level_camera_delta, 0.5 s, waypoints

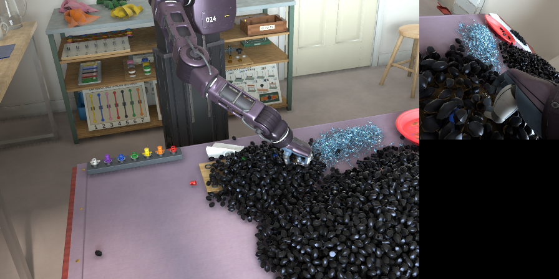R 210 729 1101, -1 100 6, 100 0 9, 4, tips 14 28 89, 15 51 90, 5 37 59, -8 34 52, -18 33 47. Base. Camera 733, -3 49 87, 100 7 0

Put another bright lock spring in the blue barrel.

R500502501500500500496t501504500i501497500m500501495r500501496l500501497 B500500500
